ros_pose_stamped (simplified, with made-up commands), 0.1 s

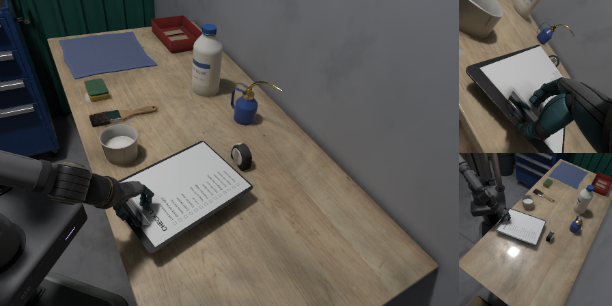R 336 172 65, 7 1 -100, 50 87 4, 40, tips 14 9 104, 20 62 105, 7 63 105. Camera 608 -216 717, -12 70 -70, 96 27 11
pose: {position: {x: 0.3362, y: 0.1717, z: 0.0649}, orientation: {x: 0.259, y: 0.965, z: 0.012, w: 0.035}}
gripper: {position: 0.0405}
thumb: {thumb_x: 0.0136, thumb_y: 0.0091, thumb_z: 0.1044}
index: {index_x: 0.0197, index_y: 0.0617, index_z: 0.1049}
middle: {middle_x: 0.0071, middle_y: 0.0626, middle_z: 0.1053}

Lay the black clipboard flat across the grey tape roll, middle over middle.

pose: {position: {x: 0.3361, y: 0.1717, z: 0.0649}, orientation: {x: 0.259, y: 0.965, z: 0.013, w: 0.035}}
gripper: {position: 0.0379}
thumb: {thumb_x: 0.0128, thumb_y: 0.0131, thumb_z: 0.1047}
index: {index_x: 0.0199, index_y: 0.0643, index_z: 0.1049}
middle: {middle_x: 0.0057, middle_y: 0.0649, middle_z: 0.1053}
